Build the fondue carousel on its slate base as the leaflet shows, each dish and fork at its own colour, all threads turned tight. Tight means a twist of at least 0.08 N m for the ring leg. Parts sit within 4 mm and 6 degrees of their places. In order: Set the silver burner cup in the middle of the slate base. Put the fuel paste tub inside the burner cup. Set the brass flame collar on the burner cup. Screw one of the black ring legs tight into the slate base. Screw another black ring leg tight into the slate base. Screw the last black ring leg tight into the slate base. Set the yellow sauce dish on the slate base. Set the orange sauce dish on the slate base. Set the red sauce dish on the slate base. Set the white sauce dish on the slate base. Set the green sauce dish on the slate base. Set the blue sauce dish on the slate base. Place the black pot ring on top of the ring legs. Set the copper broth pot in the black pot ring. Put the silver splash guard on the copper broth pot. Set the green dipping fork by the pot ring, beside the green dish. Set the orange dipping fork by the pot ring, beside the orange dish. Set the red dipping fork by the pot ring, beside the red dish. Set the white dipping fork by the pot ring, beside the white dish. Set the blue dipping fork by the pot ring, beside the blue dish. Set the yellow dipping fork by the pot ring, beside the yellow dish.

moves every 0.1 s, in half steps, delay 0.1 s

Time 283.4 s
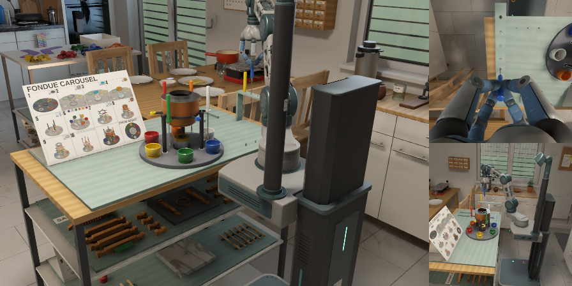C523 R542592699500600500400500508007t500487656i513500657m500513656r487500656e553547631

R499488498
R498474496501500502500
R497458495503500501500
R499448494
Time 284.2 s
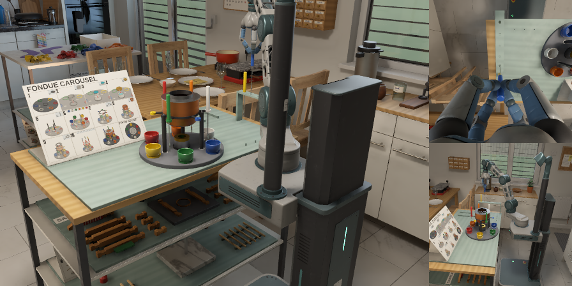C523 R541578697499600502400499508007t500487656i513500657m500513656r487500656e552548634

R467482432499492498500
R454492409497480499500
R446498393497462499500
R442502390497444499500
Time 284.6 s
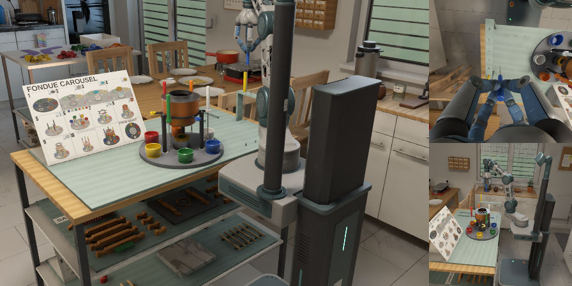C523 R534574682500600502400500498007t500487656i513500657m500513656r487500656e551544622

R441502388497432499500
R440500387496426500500
R440498387497426499500
R439498388498426501500
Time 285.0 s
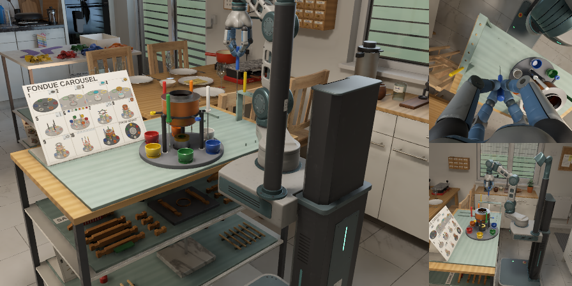C523 R522575659500600501412501452007t500487656i513500657m500513656r487500656e554542605

R437496388498424501500
R433494390498424501500
R432492393498424501500
R430490394496426502500
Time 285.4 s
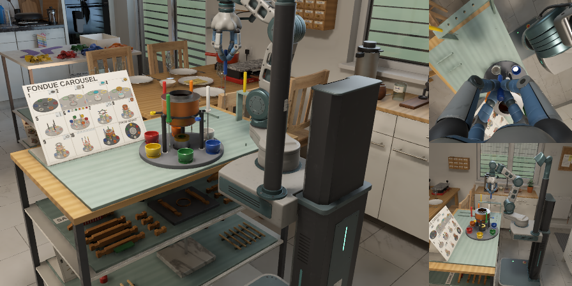C523 R509574636500600502449502414007t500487656i513500657m500513656r487500656e558544596

R428490393496436502500
R429492395497450499500
R434496405497468499500
R441498420498484501500
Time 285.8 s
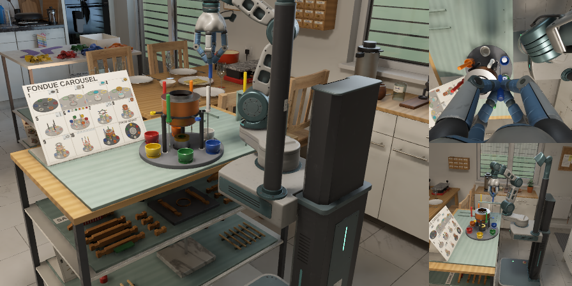C523 R495572615500600501487501401007t500487656i513500657m500513656r487500656e555545598

R456500441
R470502461
R483502479
R493502490
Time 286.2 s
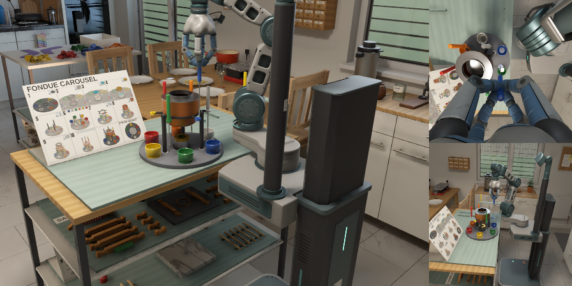C523 R487573604500600501491501400007t500487656i513500657m500513656r487500656e549545599

R498502496498500501500
hold
R500500500
hold
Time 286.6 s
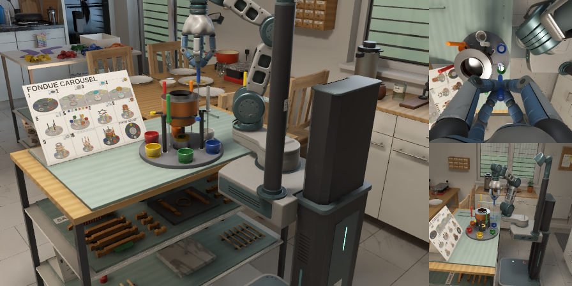C523 R486573603499600500491500400007t500487656i513500657m500513656r487500656e548545599

hold
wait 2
R500508500
R501514502
R501514502
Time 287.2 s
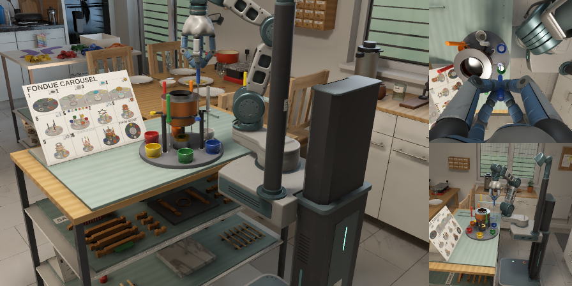C523 R486574603499600500491500400007t500487656i513500657m500513656r487500656e549545599

R500510500
R500506500
hold
hold
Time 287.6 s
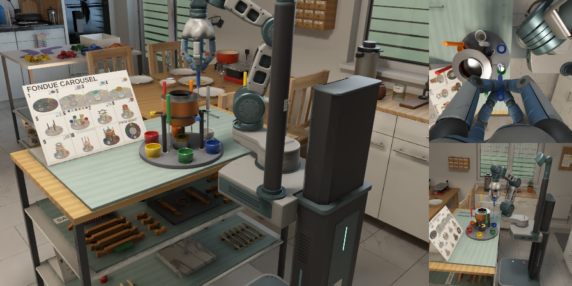C523 R486576603499600500491500400007t500487656i513500657m500513656r487500656e550545599

hold
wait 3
R500508500
R500516500
R500522500
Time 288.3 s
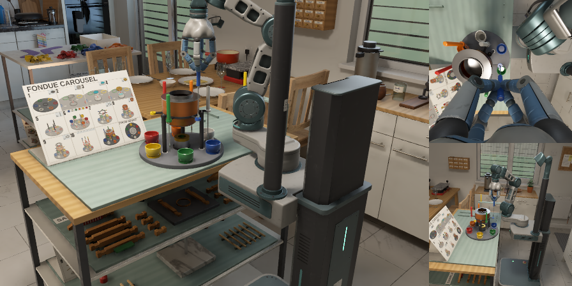C523 R486576603499600500491500400007t500487656i513500657m500513656r487500656e550545599

R498522501
R498516501t500515491i474500482
R500510500
hold
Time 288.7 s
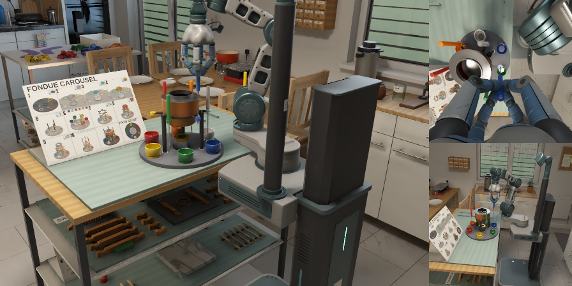C523 R486581603499600500491500400007t500487656i513500657m500513656r487500656e552546599

hold
hold
R500512500
R497526499
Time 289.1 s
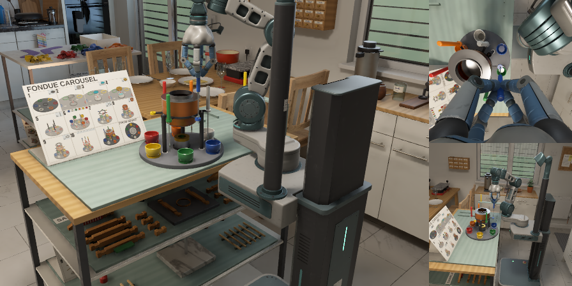C523 R486581603499600500491500400007t500487656i513500656m500513656r487500656e552546599

R497550499
R498570501499500498500
R498582501
R498580501
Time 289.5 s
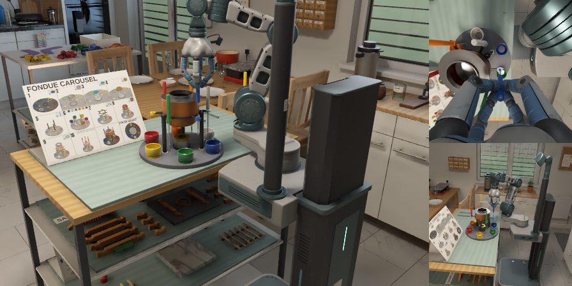C523 R486593603500600500491500400007t500487656i513500656m500513656r487500656e555547599

R500562500
R501540502e510498511
R500522500e506496513
R500512500e503494510
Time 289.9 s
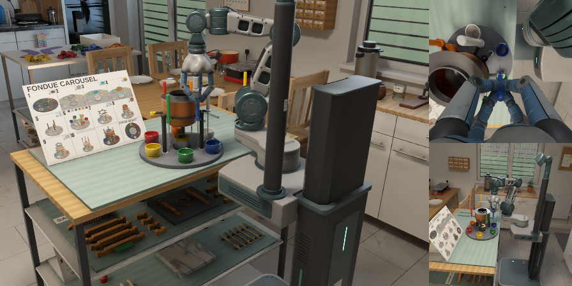C523 R485605603500600500491500400007t500487656i513500656m500513656r487500656e557547601

R500506500e503498505
hold
hold
hold
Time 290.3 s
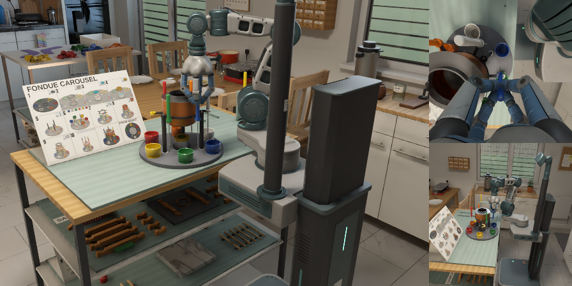C523 R485606603500600500491500400007t500487656i513500656m500513656r487500656e557547602

R500500500
hold
Rt500511494i480500488m500480488r520500488
Rt500504498i493500496m500493496r507500496
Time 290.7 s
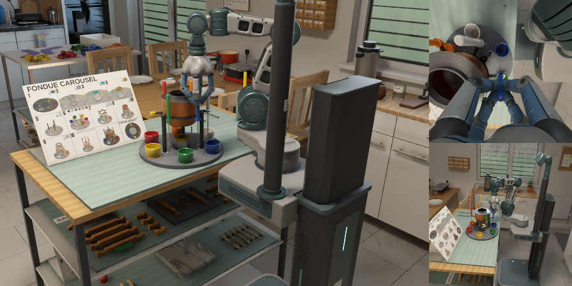C523 R485606603500600500491500400007t500487656i513500656m500513656r487500656e557546602

R500498500t500499500i501500500m500501500r499500500
Rt500497500i503500500m500503500r497500500
Rt500496500i504500500m500504500r496500500
hold
hold
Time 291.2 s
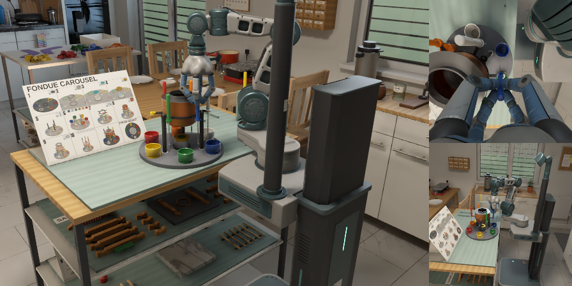C523 R485606603500600500491500400015t500483656i517500657m500517657r483500657e557546602

Rt500498500i502500500m500502500r498500500
R500494500t500498501i502500501
R500482500t500498501m500502501r498500501
R501466502i502500501
R501452502i501500500e494502492
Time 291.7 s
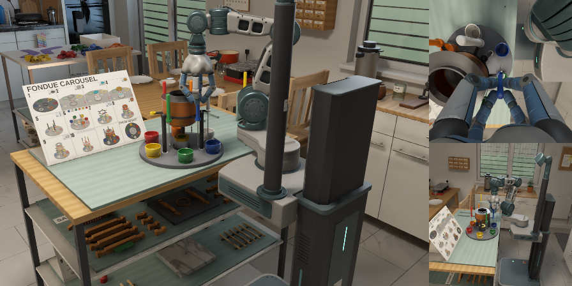C523 R485604603500600500491500400020t500480657i519500657m500519657r481500657e557546602

R509450518t500494500i506500500m500505500r494500500e497502486
R520456541500502500500m500505500r495500500
R534470575500512500500
R546482598500526500500
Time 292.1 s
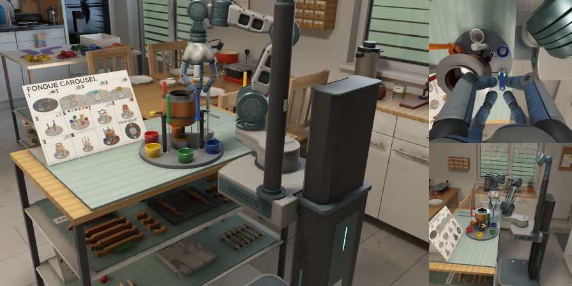C523 R487594607500600500491500400028t500476657i523500658m500523658r476500657e557547600

R552492611502542499500
R554498616502556499500
R557504617502564499500
R555508618502568499500
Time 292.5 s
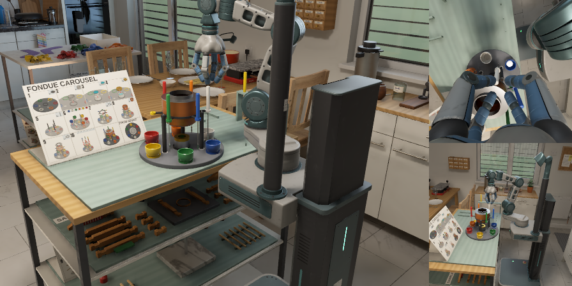C523 R497592629500600499464499407032t500474657i525500658m500525658r475500658e559545597

R555510618502570499500
R558512619502570499500
R558512619502568499500
R557512617502568499500
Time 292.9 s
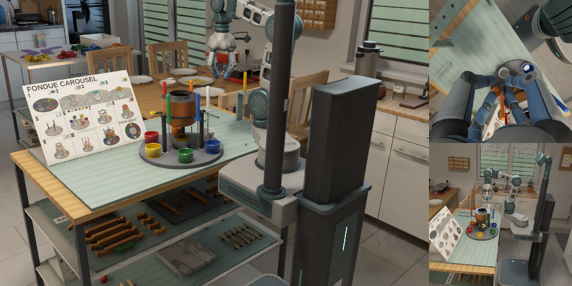C523 R509594653500600499425499434032t500474657i525500658m500525658r475500658e555543600

R555512618503570501500
R555512618503570501500
R556508620502564499500
R556508620502556499500
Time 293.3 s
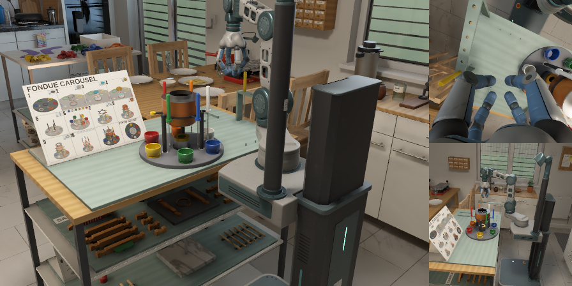C523 R520596677500600499403500477032t500474657i525500658m500525658r475500658e550543612

R553506612502540499500
R548504599503524501500
R537504580
R525504557
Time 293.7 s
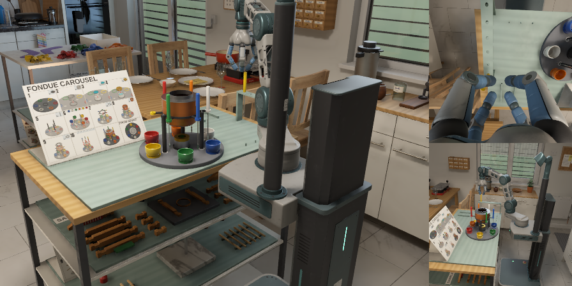C523 R531597699500600499400500507032t500474657i525500658m500525658r475500658e548547631

R515506535
R506504517
R502504508
hold
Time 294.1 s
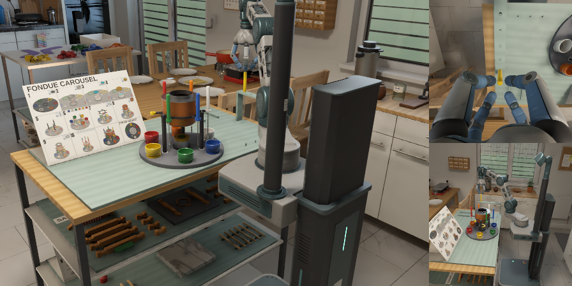C523 R535598708499600499400500508032t500474657i525500658m500525658r475500658e548551639

hold
hold
hold
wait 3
R500512500500502500500
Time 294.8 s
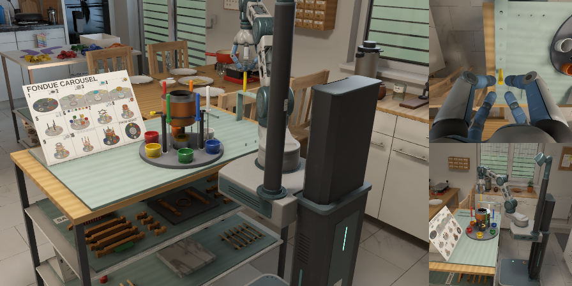C523 R535598708500600500400500507032t500474657i525500658m500525658r475500658e548551639

R501526497
R501542497
R501550497t500505500i495500500m500495500r505500500
R499548498
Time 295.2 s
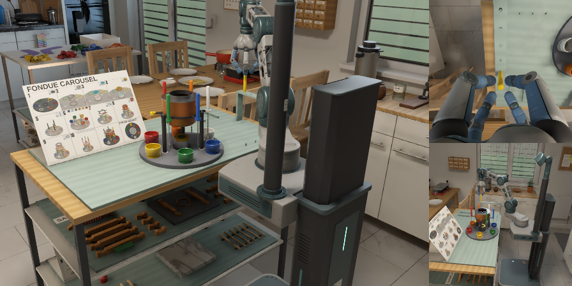C523 R535604708500600500400500508032t500474657i525500658m500525658r475500658e548550638

R500536500500500500500i495500500m500495500r505500500
R502516499t500505500i494500500m500494500r505500500
Rt500505500i495500500m500494500r505500500
R500500500t500505500i495500500m500494500r505500500
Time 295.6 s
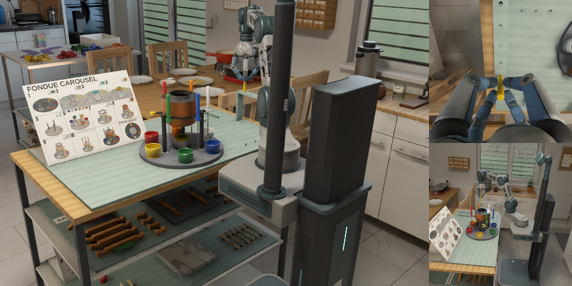C523 R535610708500600500400500508019t500481657i519500658m500519658r481500658e549550637

Rt500505500i494500500m500494500r505500500
Rt500505500i494500500m500494500r505500500
Rt500501500i497500500m500499500r506500500
Rt500506496i490500494m500489494r510500494
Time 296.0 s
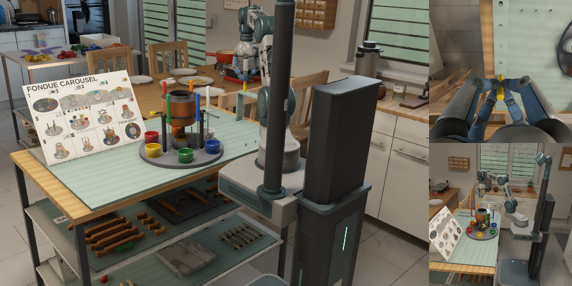C523 R535610708500600500400500508010t500485658i515500659m500514659r485500658e549550637

R500494500t500513492i479500487m500478486r520500487
R500480500t500516490i475500483m500475483r524500483
R500460500t500512493i480500488m500480488r519500488e483502502
R500440500e476502505
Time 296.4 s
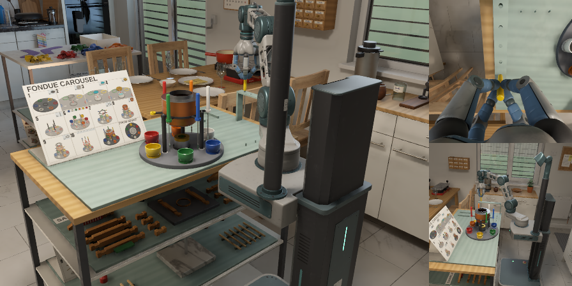C523 R535607708500600500400500508007t500486656i513500657m500513657r487500657e549550637

R497432499t500513493i479500487m500478487r521500487e481506511
R499438498t500515492i476500485m500476484r523500485
R502456499t500516491i474500482m500473482r526500483
R501474502t500517491i473500482
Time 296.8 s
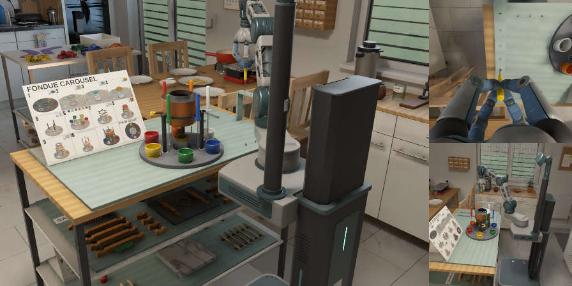C523 R535595707500600500400500508007t500486656i513500657m500513657r487500657e546551639

R500486500
hold
hold
hold
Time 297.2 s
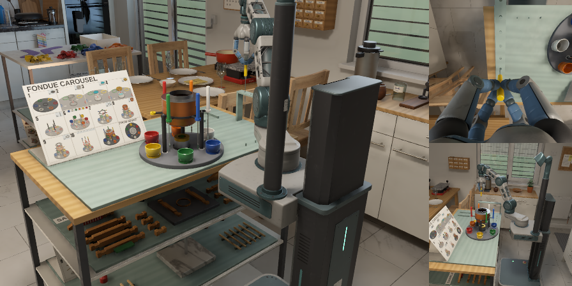C523 R535592708500600500400500508007t500486656i513500657m500513657r487500657e546552640

hold
R498488496502500499500
R496474493
R497458488504500500500
R499448485507500501500
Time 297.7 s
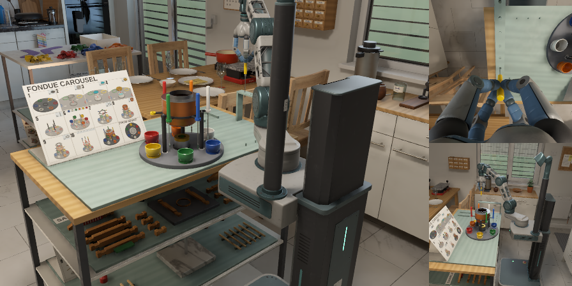C523 R535589707500600501400500508007t500486656i513500657m500513657r487500657e545551640

R501444484508500503500
R498448483507500501500
R486462485504500500500
R469476482
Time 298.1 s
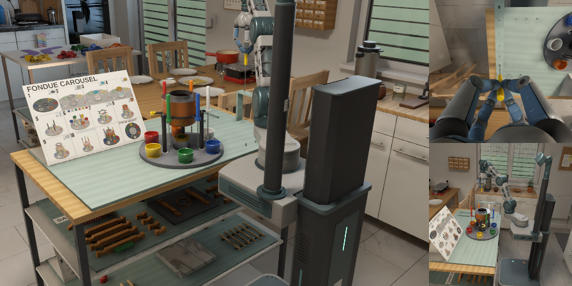C523 R535578704499600507400499508007t500486656i513500657m500513657r487500657e545551639

R441492471
R417504458497500499500
R397512448497498499500
R387516446496494500500
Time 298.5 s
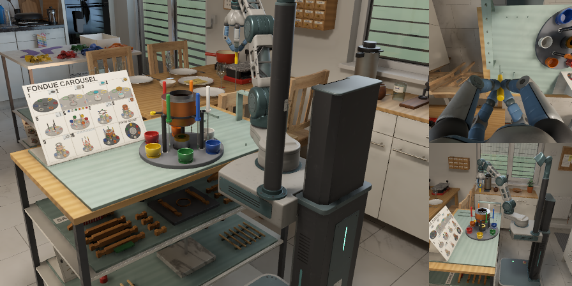C523 R521577697500600506400499508007t500486656i513500657m500513657r487500657e540549634

R384516445496478500500
R383514448497462499500
R385510447497444499500
R384508445496432497500
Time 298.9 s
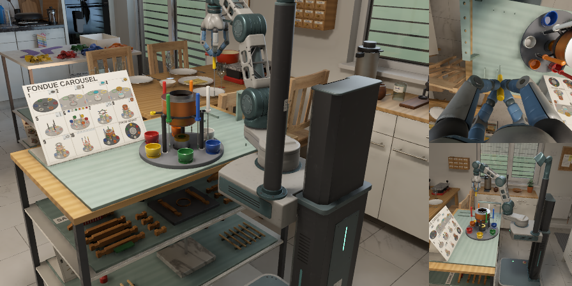C523 R497580685500600504401500489007t500486656i513500657m500513657r487500657e530547627

R384504445496428497500
R384502441497426499500
R387500437498426501500
R392496430501426502500
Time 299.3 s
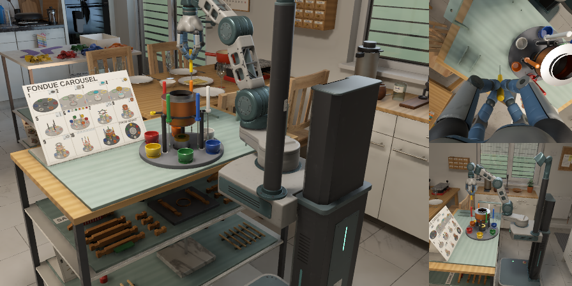C523 R473581673500600502419501441007t500486656i513500657m500513657r487500657e518549626

R400492422501428502500
R410488411501428502500
R424484399501430502500
R439480389501434502500
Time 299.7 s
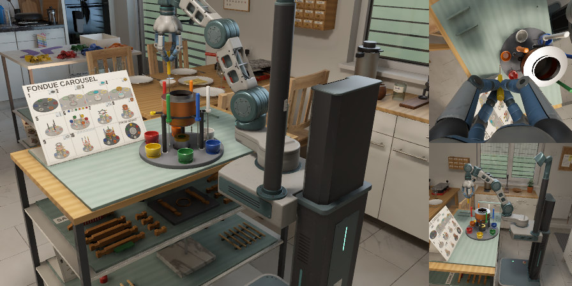C523 R453579656498600502460501408007t500486656i513500657m500513657r487500657e506551621

R458478382500452500500
R473478380498470501500
R486480389498486501500
R495482402
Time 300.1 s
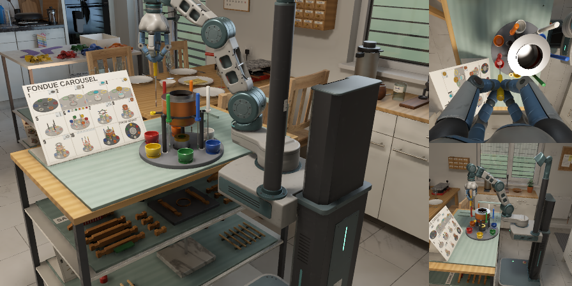C523 R445575632497600502490502400007t500486656i513500657m500513657r487500657e503549610

R501488428
R501494453
R501498475
R503502488
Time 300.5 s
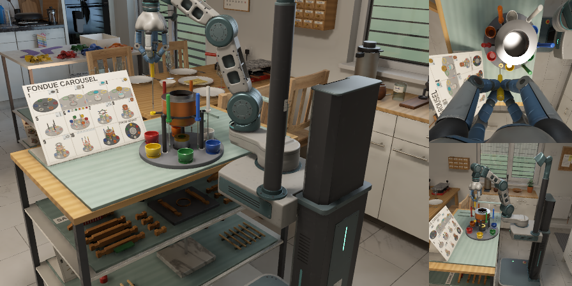C523 R445572618497600502491502400007t500486656i513500657m500513657r487500657e506546603

hold
hold
hold
hold
hold
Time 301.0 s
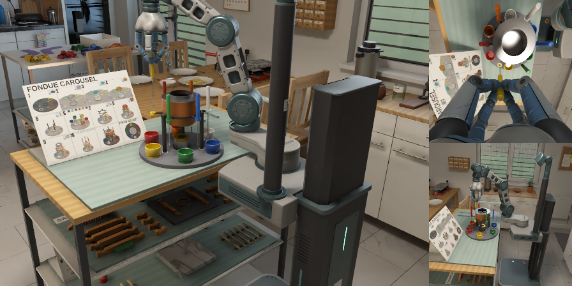C523 R445573617497600501491501400007t500486656i513500657m500513657r487500657e506546603

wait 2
R497506499
R496514500
R498514501
R499510503501500502500
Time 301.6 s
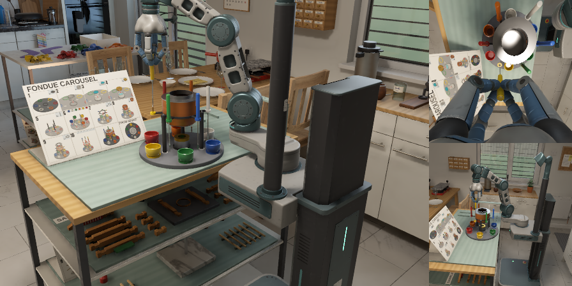C523 R444575617497600501491501400007t500486656i513500657m500513657r487500657e507546603

R500504500
hold
hold
hold
hold
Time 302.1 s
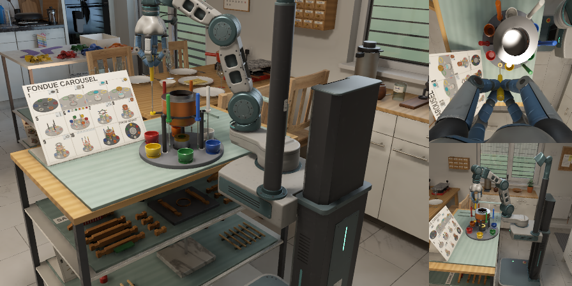C523 R444576617497600502491501400007t500486656i513500657m500513657r487500657e508545603

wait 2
R503508501
R503518501
R503522501
R503520501
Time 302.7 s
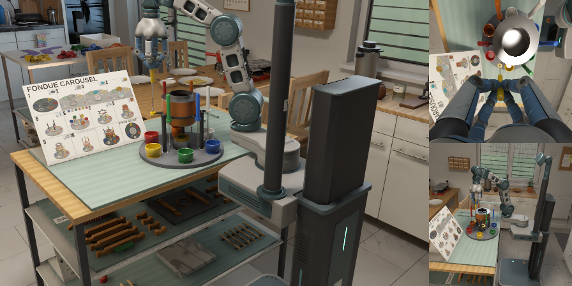C523 R445578617497600502491501400007t500486656i513500657m500513657r487500657e509545603

R500516500t500516491m500472481
R500510500
hold
hold
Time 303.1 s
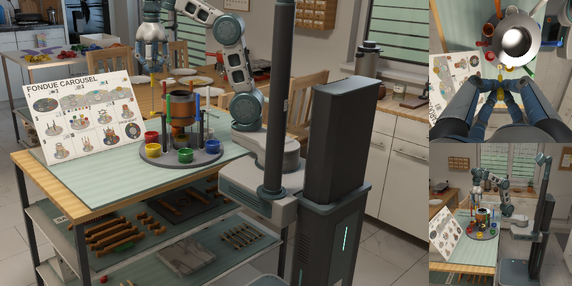C523 R445581617497600502491501400007t500486656i513500657m500513657r487500657e512545603

hold
R498512501
R496526502499500498500
R495550504498500496500
R494570505497500495500
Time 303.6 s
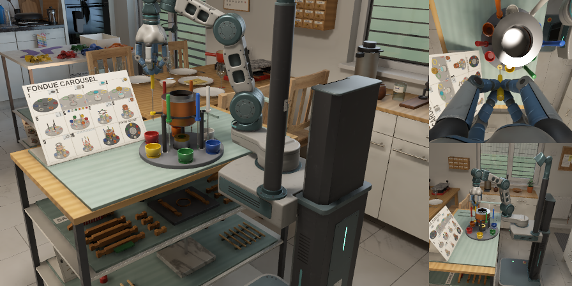C523 R444583618497600502491501400007t500486656i513500657m500513657r487500657e512545603

R495582504
R497580504499500498500
R498562501
R498542501
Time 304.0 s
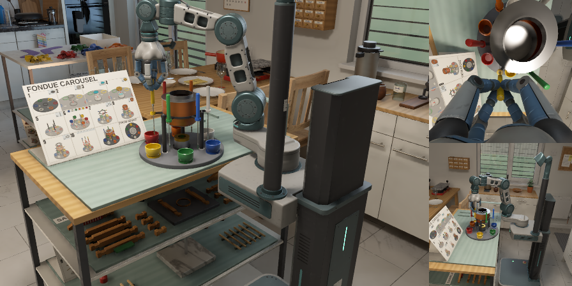C523 R443599618500600500491500400007t500486656i513500657m500513657r487500657e513545605

R500524500
R502512499
hold
hold
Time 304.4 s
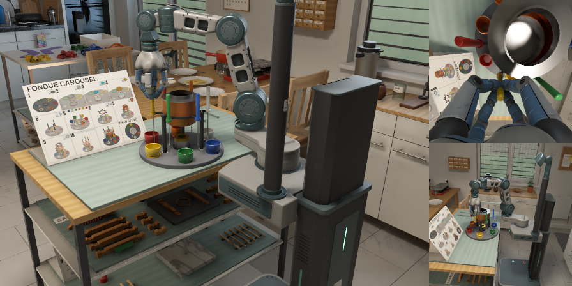C523 R443606618500600500491500400007t500486656i513500657m500513657r487500657e514545605

hold
Rt500508496i485500492m500485492r514500492
R501498502t500499500i501500500m500499500r501500500
Rt500498500i502500500m500502500r498500500
Rt500496500i504500500m500504500r496500500
Rt500496499i504500499m500504499r496500499
